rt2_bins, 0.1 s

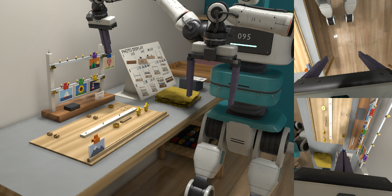R 173 -624 296, -29 1 -96, 0 -100 -1, 2. L 440 -5 262, 0 0 -100, 0 100 0, 128. Base. Camera 1376 334 574, -81 -49 -31, -53 85 3

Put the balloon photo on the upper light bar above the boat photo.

0 126 113 137 128 128 128 255 128 128 128 128 128 128 0 128 128 128
